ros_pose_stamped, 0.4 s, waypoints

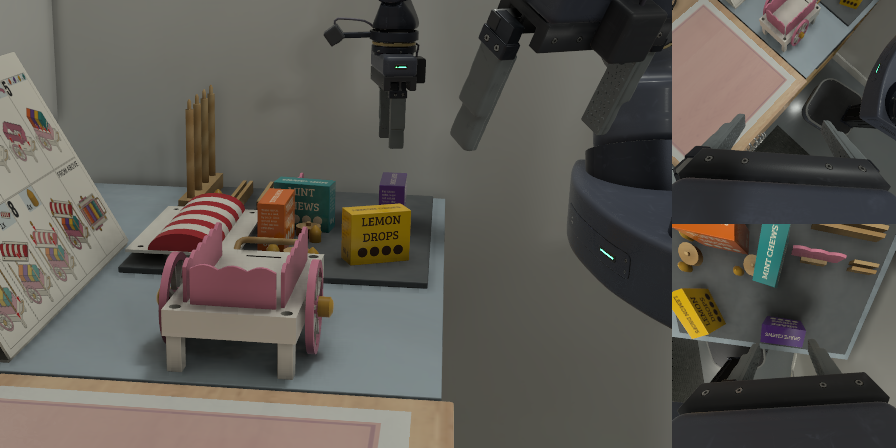R 355 -404 145, 0 -1 -100, 7 -100 1, 67. L 356 403 315, 22 -41 -89, -88 -47 0, 110. Base. Camera 546 1111 444, -7 -96 -28, -100 7 2
right_pose: {position: {x: 0.3553, y: -0.4039, z: 0.1449}, orientation: {x: 0.999, y: 0.034, z: -0.002, w: 0.003}}
right_gripper: {position: 0.0675}
left_pose: {position: {x: 0.3563, y: 0.4034, z: 0.3147}, orientation: {x: 0.833, y: -0.499, z: 0.205, w: 0.123}}
left_gripper: {position: 0.1100}
base: {forward: 0.0000, left: 0.0000, turn_left: 0.000}

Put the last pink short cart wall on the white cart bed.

right_pose: {position: {x: 0.3827, y: -0.4171, z: 0.1865}, orientation: {x: 0.982, y: 0.187, z: -0.001, w: 0.004}}
right_gripper: {position: 0.0196}
left_pose: {position: {x: 0.3563, y: 0.4034, z: 0.3148}, orientation: {x: 0.833, y: -0.499, z: 0.205, w: 0.123}}
base: {forward: 0.0001, left: 0.0000, turn_left: 0.000}
